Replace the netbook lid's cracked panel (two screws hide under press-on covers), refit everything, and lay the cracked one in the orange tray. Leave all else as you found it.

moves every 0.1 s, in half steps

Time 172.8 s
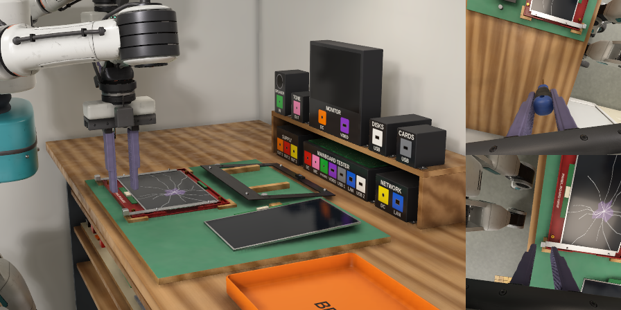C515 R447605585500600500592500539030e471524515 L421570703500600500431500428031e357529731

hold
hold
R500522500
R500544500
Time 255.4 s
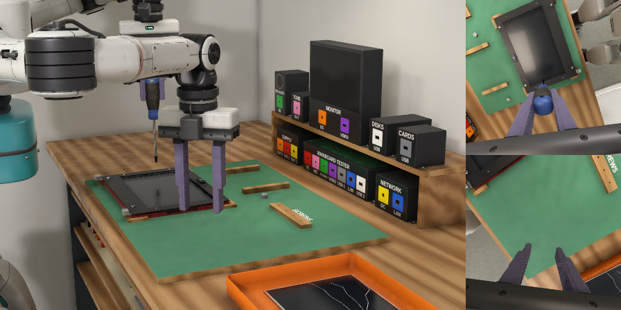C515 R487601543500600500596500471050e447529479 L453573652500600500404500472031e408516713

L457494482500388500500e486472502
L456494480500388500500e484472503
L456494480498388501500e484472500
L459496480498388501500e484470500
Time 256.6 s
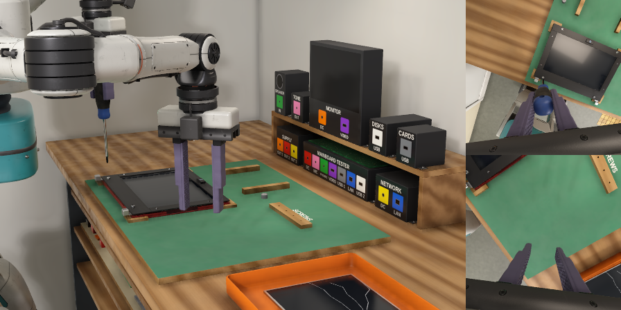C515 R487601543500600500596500471050e447529479 L427570642500600500580500440031e399497711

hold
L500514500501542502500
L500530500501582502500
L498534501500594500500
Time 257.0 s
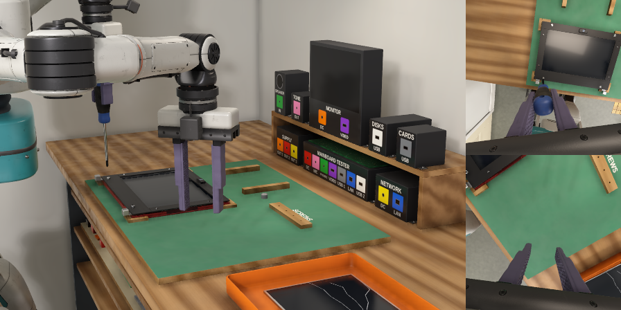C515 R487601543500600500596500471050e447529479 L427573642500600501558501418031e401501712

L498532501497588500500
L498526501497554500500
L500518500500526500500
L500510500502548499500e504506499
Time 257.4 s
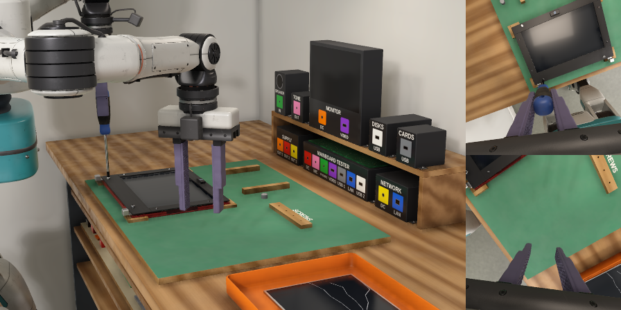C515 R487601544500600500596500471050e447529479 L427579642500600500516500401031e403507713

L498506501500584500500e504514502
L500506503500602500500
L500506503500606500500
L503506503500606500500
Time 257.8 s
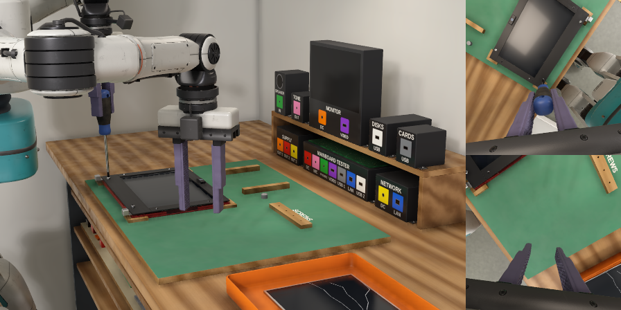C515 R487601543500600500596500471050e447529479 L427579642500600500447500415031e405511714

L503506503500606500500e504520502
L503506503500606500500
L501506502500606500500
L503506500500606500500
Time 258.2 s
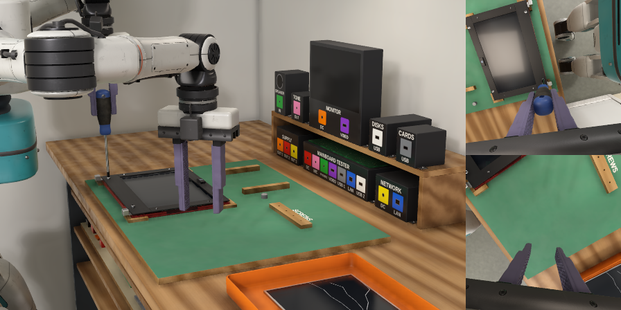C515 R487601543500600500596500471050e447529479 L428579643500600500402500480031e406516715

L503506500500606500500e507520499
L503506500500606500500
L503506500500606500500
L502506499500606500500e507518499
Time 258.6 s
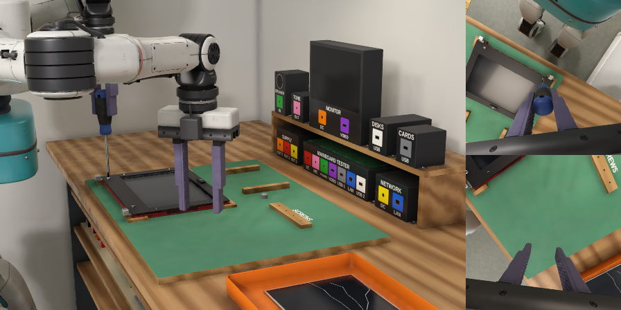C515 R487601543500600500596500471050e447529479 L428579643500600500418500558031e408520714

L502506499500606500500
L502506499500606500500
L502506499500606500500
L500506497500606500500e506514498
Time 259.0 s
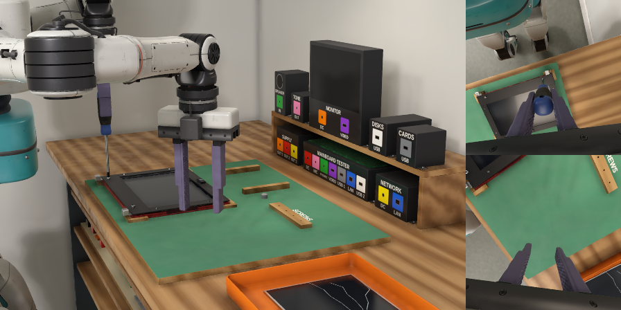C515 R487601543500600500596500471050e447529479 L428579642500600500486500599031e409524714

L500506497500606500500
L500506497500606500500
L499506498500598500500
L500506500498560501500
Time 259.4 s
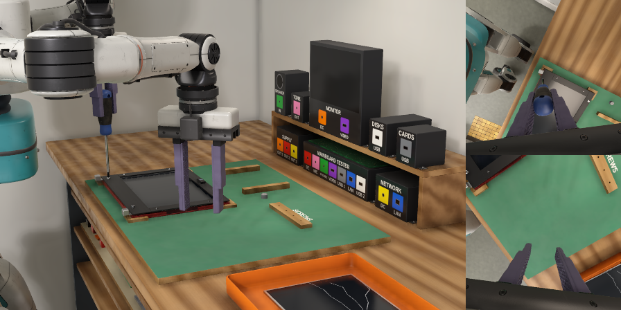C515 R487601543500600500596500471050e447529479 L428579642500600500560499580031e411527713

L500506500498520501500
hold
L499506498500500500500
L500504500
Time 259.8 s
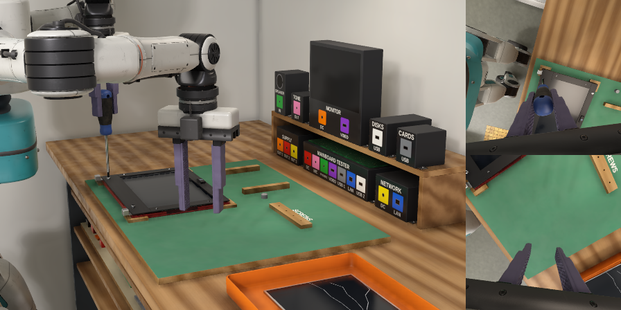C515 R487601543500600500596500471050e447529479 L428579642500600500568500574031e411528713

L500496500
L500488500500490500500
L500488500500450500500
L501494502500410500500e491476505
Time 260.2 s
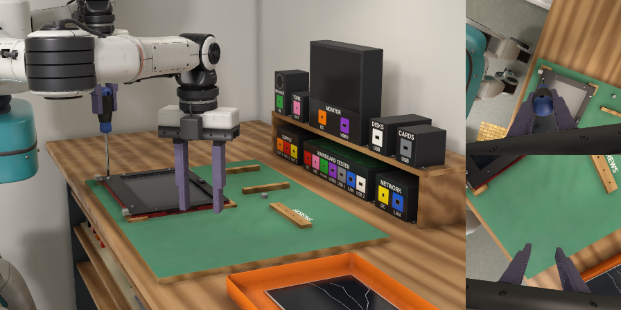C515 R487601543500600500596500471050e447529479 L428577642500600500554500584031e411527713

L500498503500392500500
L500500503500388500500
L498500501500388500500
L498500501500388500500e488474505
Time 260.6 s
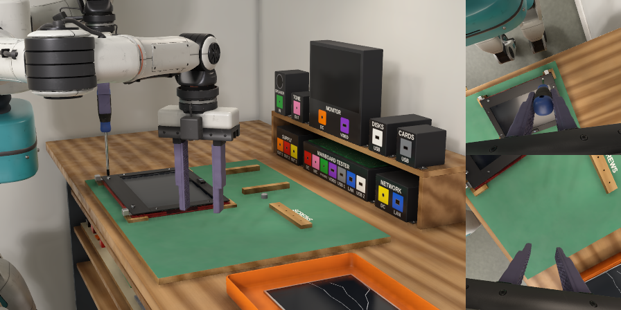C515 R487601543500600500596500471050e447529479 L428577642500600500473500596031e409522714

L498500501500388500500
L498500501499386498500
L498500501499386498500
L497500503500388500500e489478502
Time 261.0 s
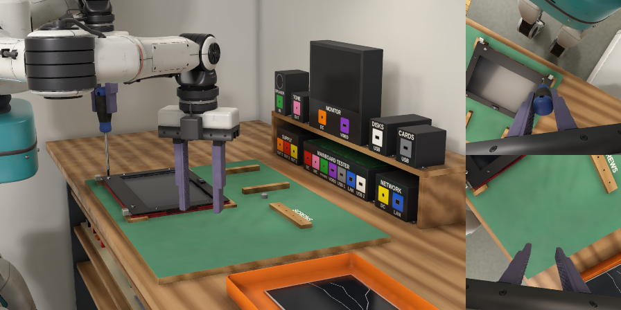C515 R487601543500600500596500471050e447529479 L428577643500600500409500541031e407517714

L497500500500388500500
L499500498500388500500
L499500498500388500500
L497498500500386500500e489472499
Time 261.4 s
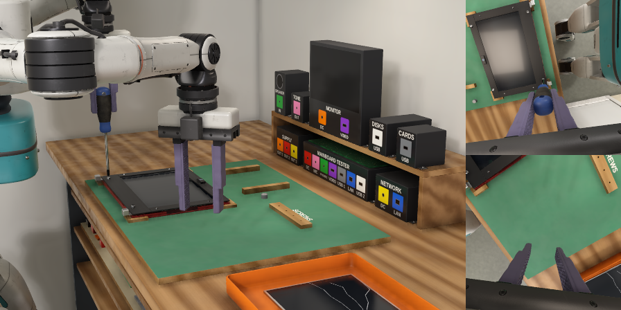C515 R487601543500600500596500471050e447529479 L428577643500600500409500458031e405513714

L499498498499386498500
L499500498499388498500
L499502498500388500500
L500500497500386500500e492470491
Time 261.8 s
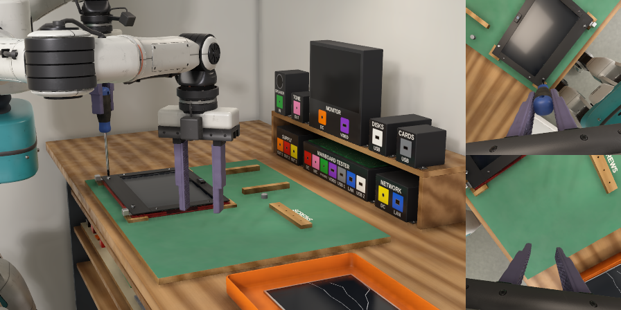C515 R487601543500600500596500471050e447529479 L427577642500600500474500403031e403508714

L500500497500386500500
L500498497500388500500
L500500497500388500500
L502502499500396500500e492472491
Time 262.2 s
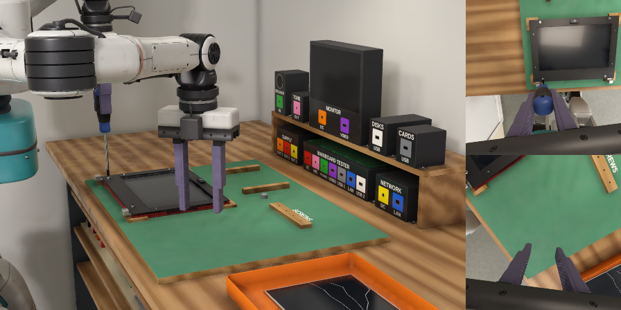C515 R487601543500600500596500471050e447529479 L427578642500600500557500418031e401502712

L502508499500436500500
L500512500500486500500
L498510501500544500500
L498506501500590500500
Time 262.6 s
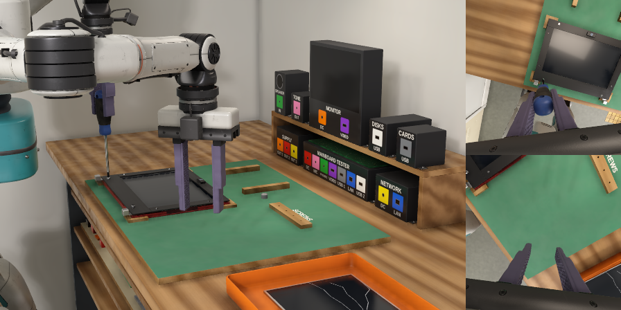C515 R487601543500600500596500471050e447529479 L427579642500600500568500426031e401500711

L500506503500610500500
L500506503500616500500e507526508
L500506503500616500500
L500506503500616500500
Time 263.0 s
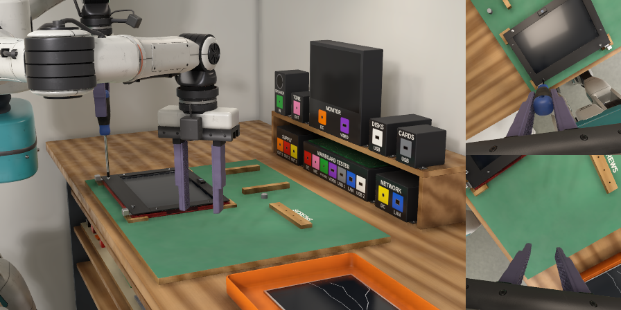C515 R487601543500600500596500471050e447529479 L427579642500600500489500401031e403506713

L501506504500616500500
L501506504500614500500e504522505
L503506503500614500500
L503506503500616500500
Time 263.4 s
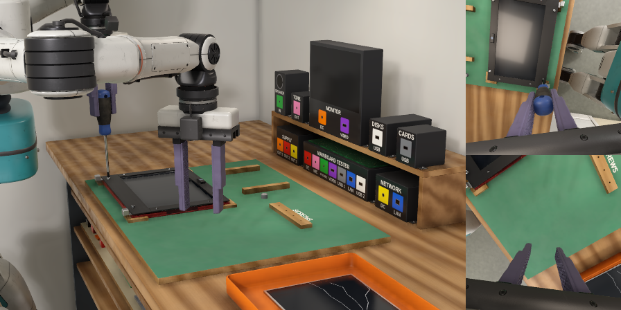C515 R487601543500600500596500471050e447529479 L427579642500600500417500444031e404511714

L504506502500616500500
L503506500500614500500e507522502
L503506500500614500500
L503506500500616500500
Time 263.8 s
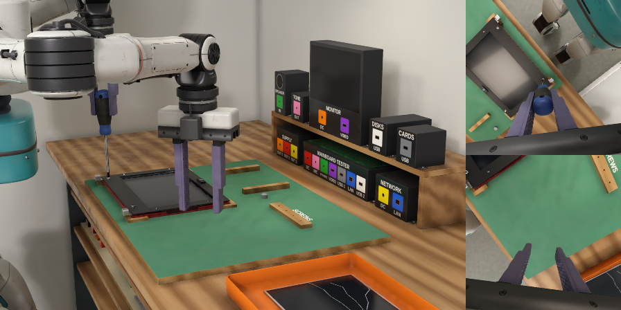C515 R487601543500600500596500471050e447529479 L428579643500600500404500527031e406516714

L503506500500616500500
L502506499500616500500e507518499
L502506499500616500500
L502506499500614500500
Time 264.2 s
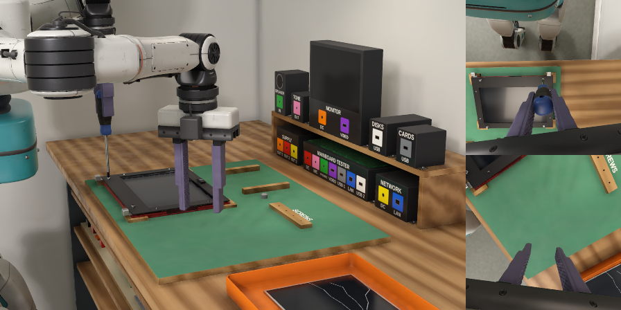C515 R487601543500600500596500471050e447529479 L428579642500600500459500591031e408520714

L502506499498614501500
L502506499500616500500e506522500
L500506497500616500500
L499506498500608500500
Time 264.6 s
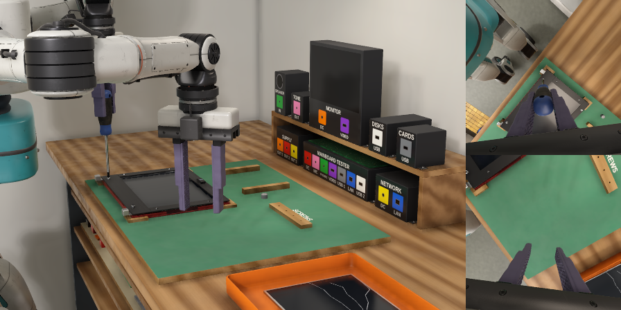C515 R487601543500600500596500471050e447529479 L428579642500600500543500590031e410525713

L499506498500566500500
L500506500500524500500
hold
hold
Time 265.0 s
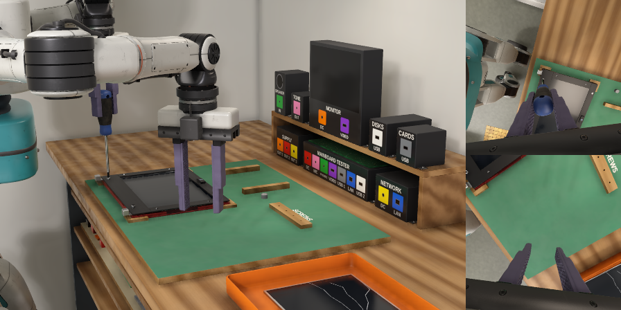C515 R487601543500600500596500471050e447529479 L428579642500600500567499574031e411526713

L500496500
L500488500500492500500
L501488502500452500500e494480502
L500494503500410500500e490476506
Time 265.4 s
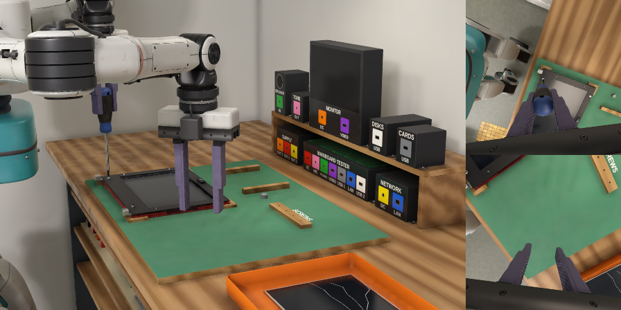C515 R487601543500600500596500471050e447529479 L428577642500600500555499584031e410524713

L500498503498392501500
L501500502498388501500
L500500503500386500500e490478504
L498500501500386500500
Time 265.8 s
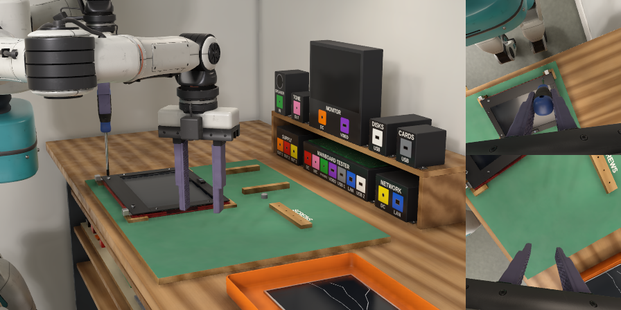C515 R487601543500600500596500471050e447529479 L428577642500600500473500596031e408520714

L498500501500388500500
L498500501500388500500e489476502
L498500501500388500500
L497500500500388500500
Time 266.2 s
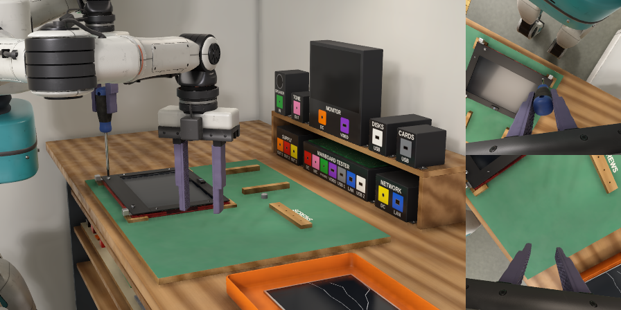C515 R487601543500600500596500471050e447529479 L428577643500600500409500542031e406515714

L497500500500386500500e490476501
L497500500500386500500
L497500500500388500500
L499500498500388500500
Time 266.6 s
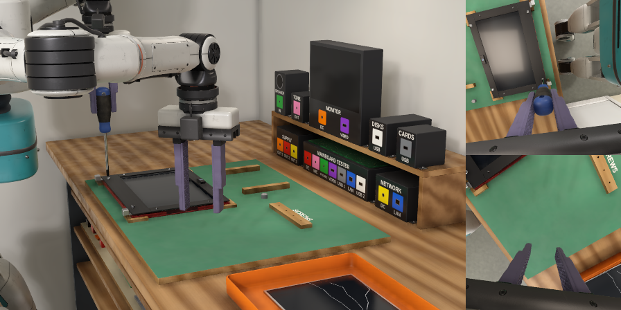C515 R487601543500600500596500471050e447529479 L427578643500600500409500457031e404511714

L499498498500388500500e491472492
L499500498502388499500
L500500497502386499500
L499500498500386500500
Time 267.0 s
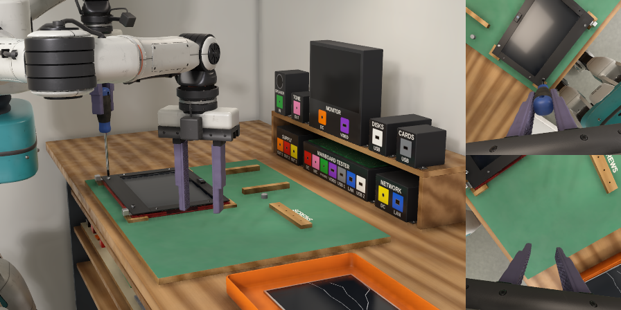C515 R487601543500600500596500471050e447529479 L427578642500600500474500403031e403505713

L500500497499388498500e488470492
L500500497500388500500
R500500500 L500498497500388500500
L502500499500394500500
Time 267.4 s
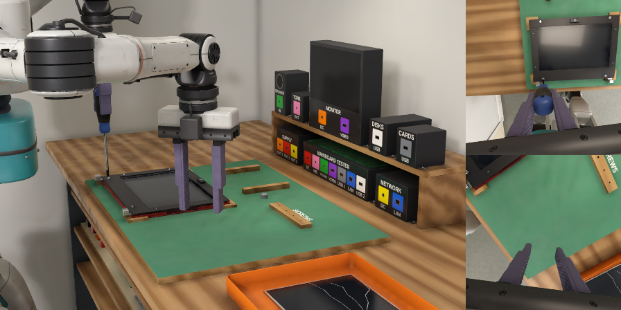C515 R487601543500600500596500471050e447529479 L427577642500600500557500418031e400499711

L500508500500434500500
L500514500500486500500
L500510500500546500500e507510502
L498506501500592500500e507518505
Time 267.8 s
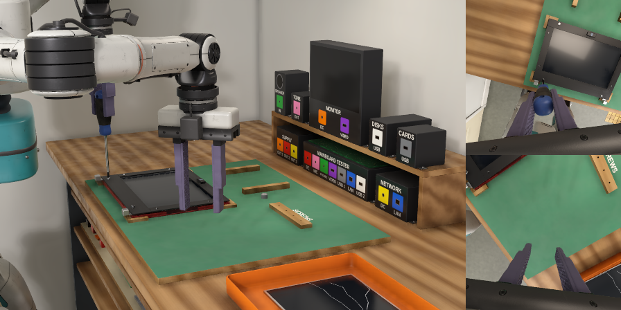C515 R487601543500600500596500471050e447529480 L427579642500600500568500426031e401498711

L497506503500610500500
L498506504500614500500
L500506503500616500500
L501506504501616502500e509526508
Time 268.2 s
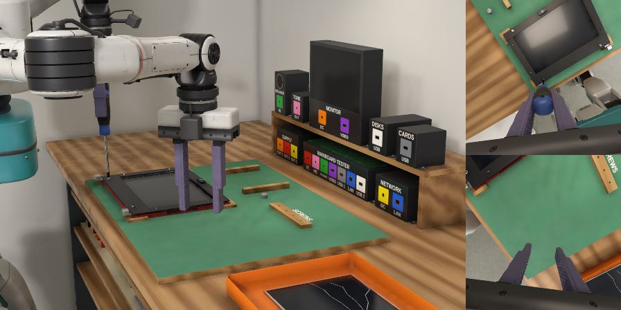C515 R487601543500600500596500471050e447529480 L427579642501600500489500401031e402504713

L501506504501614502500
L501506504500614500500
L503506503500616500500e505526509
L503506503500616500500
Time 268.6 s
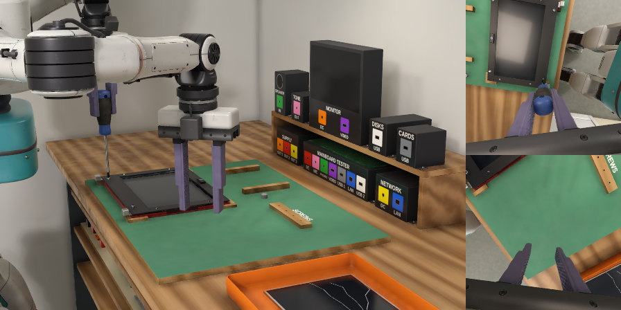C515 R487601544500600500596500471050e447529480 L427579643500600500417500444031e404509714

L503506500500614500500
L503506500500614500500e508524503
L503506500500616500500
L503506500500616500500
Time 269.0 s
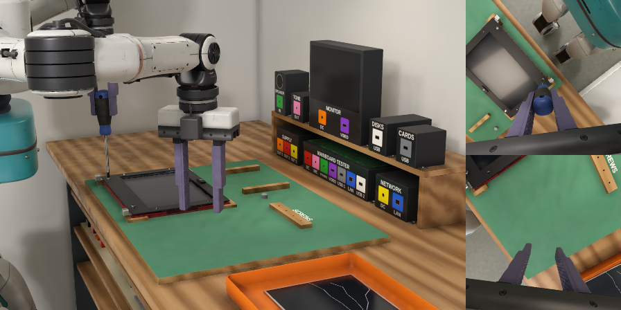C515 R487601543500600500596500471050e447529480 L428579643500600500404500527031e406514714

L503506500500614500500e505522503
L503506500498614501500
L502506499500616500500
L500506497500616500500e509520498
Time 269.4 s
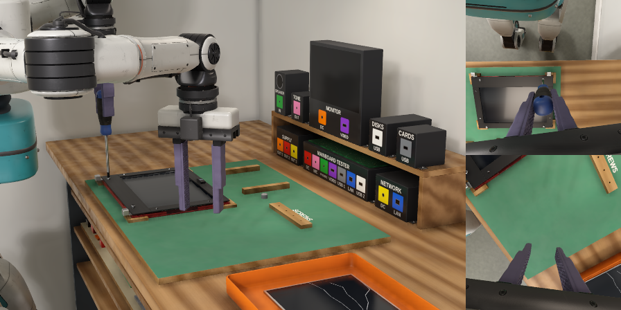C515 R487601543500600500596500471050e447529480 L428579642500600500459500591031e408519714

L500506497500614500500
L500506497500614500500
L500506497498616501500e507524499
L499506498498608501500
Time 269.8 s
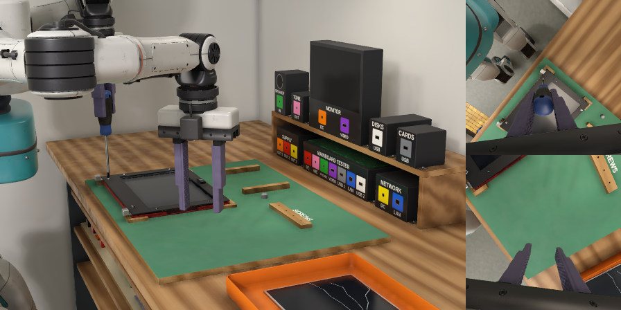C515 R487601543500600500596500471050e447529480 L428579642500600500543500590031e409523714

L499506498500566500500
L500506500500524500500
hold
hold
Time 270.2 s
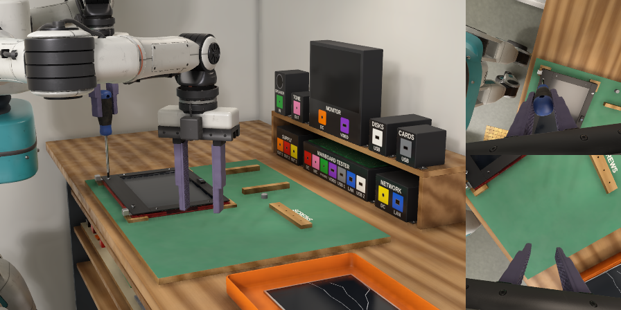C515 R487601543500600500596500471050e447529480 L428579642500600500567500574031e410524713

L500496500
L500488500500494500500
L500488500500452500500
L500494503500408500500e491478502
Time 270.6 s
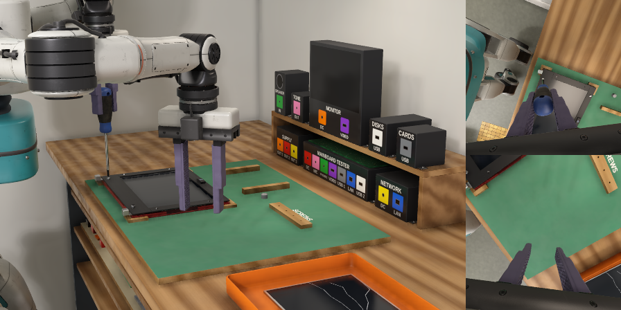C515 R487601543500600500596500471050e447529480 L428577642500600500555500584031e410523713

L501498504500392500500
L500500503498388501500e488480505
L498500501498386501500
L500500500500388500500
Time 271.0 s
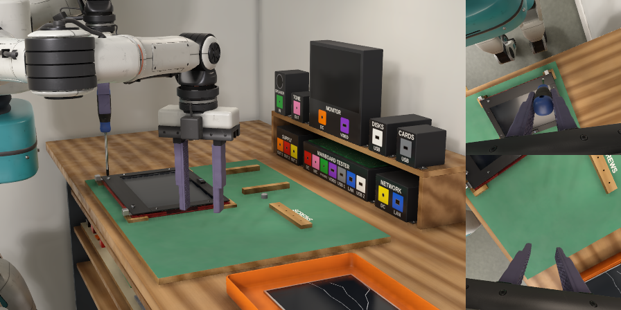C515 R487601544500600500596500471050e447529480 L428577642500600500473500596031e408518714

L500500503500388500500e489474499
L498500501500386500500
L496500501500388500500
L497500500500388500500
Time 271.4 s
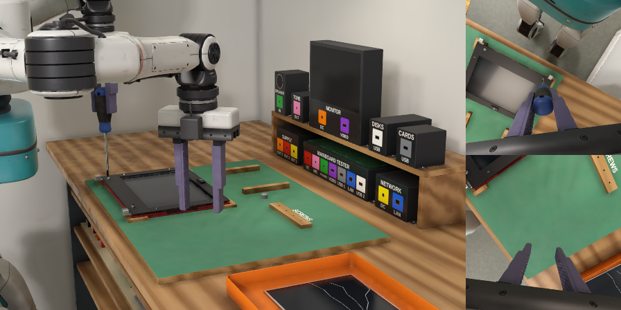C515 R487601544500600500596500471050e447529480 L428577643500600500409500542031e405513714

L498500501500386500500e489476499
L500500500500386500500
L497500500502388499500
L496500498502388499500e490472495
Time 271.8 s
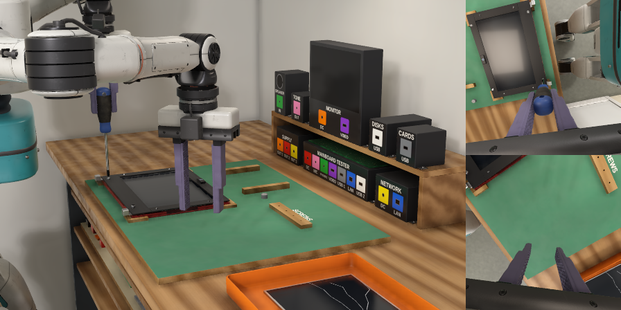C515 R487601544500600500596500471050e447529480 L428578643500600500410500457031e404509714

L497498497499388498500
L500498497499388498500
L500500497500388500500e494472490
L499500498500386500500
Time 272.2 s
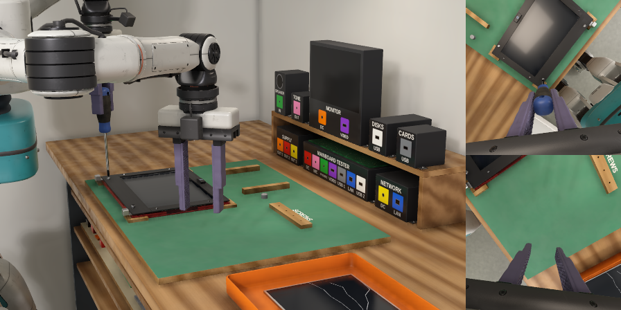C515 R487601544500600500596500471050e447529480 L427578642500600500474500404031e401503712

L500500497500386500500
L502500499500388500500e491472489
L502500499500388500500
L502500499500394500500
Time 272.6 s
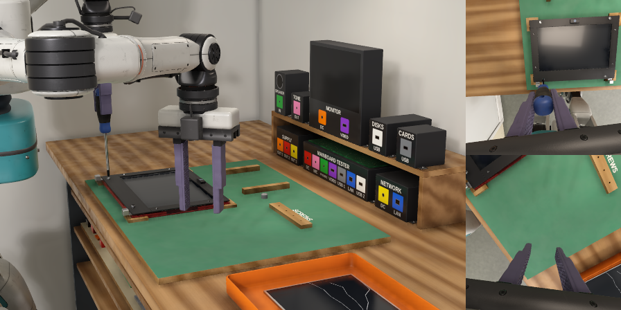C515 R487601543500600500596500471050e447529480 L427578642500600500557500418031e399497710

L502508499500436500500
L500514500500486500500
L498510501500544500500
L498506501500592500500e508520509
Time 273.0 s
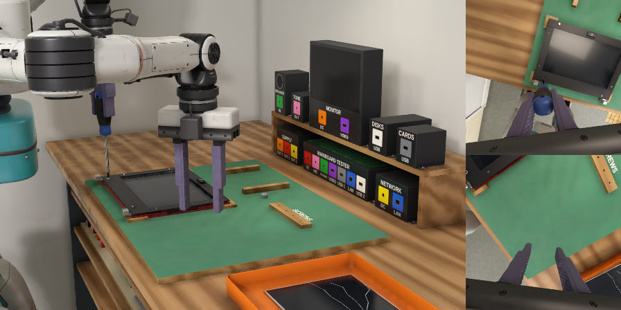C515 R487601543500600500596500471050e447529480 L427579642500600500568500427031e400497710

L497506503500612500500
L498506504500614500500
L500506503500614500500
L501506504501616502500e509528508
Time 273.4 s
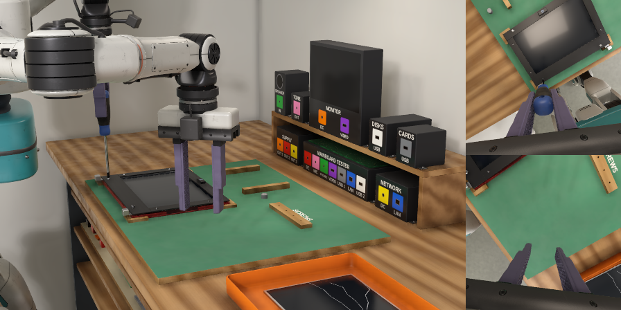C515 R487601543500600500596500471050e447529480 L427579642500600500490500401031e402502712

L501506504501616502500
L501506504500614500500
L501506504500614500500e507524508
L503506503500616500500
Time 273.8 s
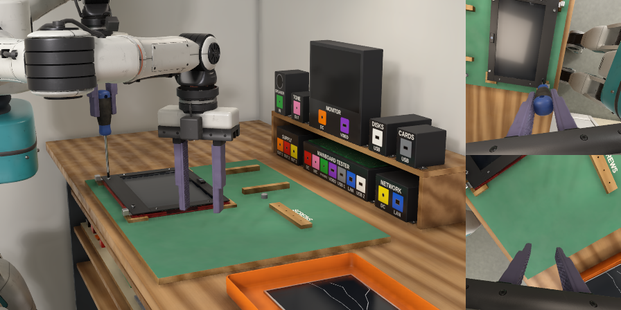C515 R487601544500600500596500471050e447529480 L427579643500600500417500444031e403507714

L503506500500616500500
L503506500500616500500e508524503
L503506500500616500500
L503506500500614500500
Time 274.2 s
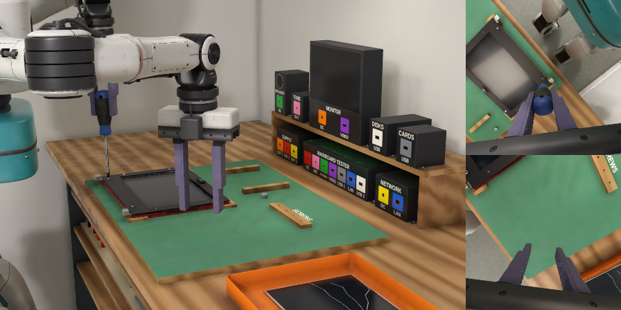C515 R487601543500600500596500471050e447529480 L428579643500600500404500527031e405512714

L503506500500614500500e507524502
L503506500500616500500
L502506499500616500500
L502506499500616500500e507520502
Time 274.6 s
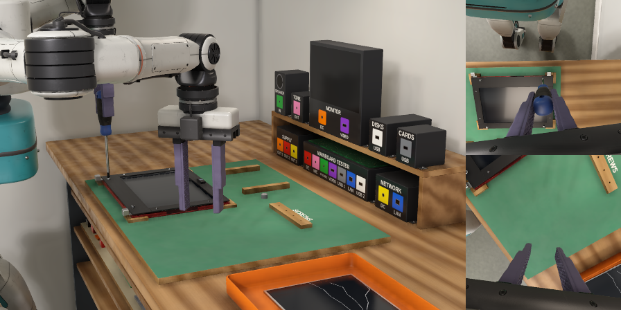C515 R487601543500600500596500471050e447529480 L428579642500600500459500591031e407517714

L502506499500614500500
L500506497500614500500
L500506497500616500500
L499506498498608501500e504518499
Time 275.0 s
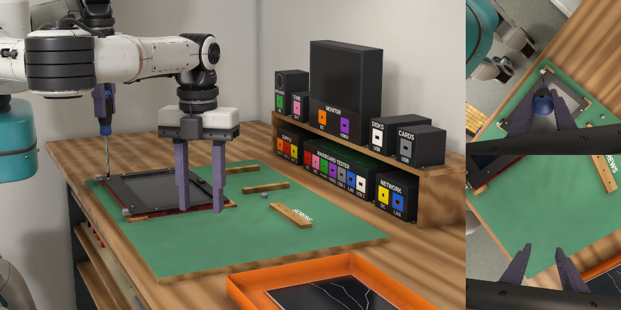C515 R487601543500600500596500471050e447529480 L428579642500600500543499590031e409522714

L500506500498566501500
L500506500500524500500
hold
hold
